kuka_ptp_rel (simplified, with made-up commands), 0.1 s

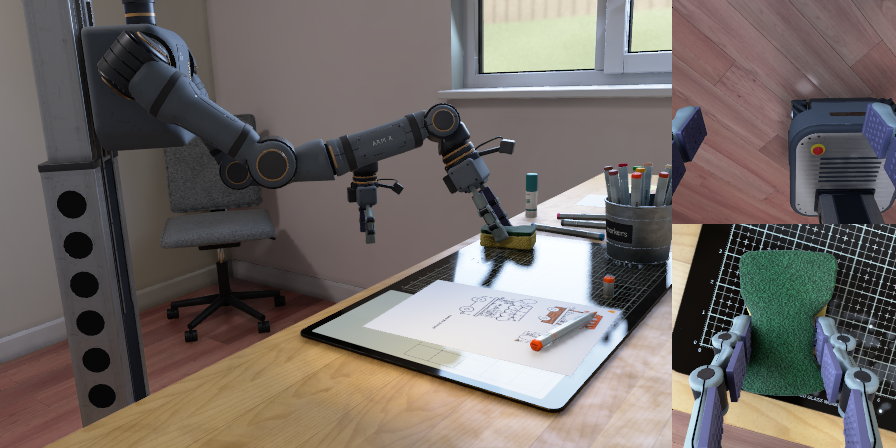R joints 45 1 59 -14 -78 29, 723 -285 788, 43 -26 -87, -50 -86 1, 44. L joints 21 0 78 0 -99 0, 531 217 650, 0 0 -100, 0 -100 0, 106. Torso joints 600. Camera 327 -1429 1109, 7 97 -24, 99 -9 -6

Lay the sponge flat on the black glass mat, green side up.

R: PTP_REL {A1 1.48, A2 -0.42, A3 -2.65, A4 -0.47, A5 1.04, A6 0.62}
R: GRIP(42.3)
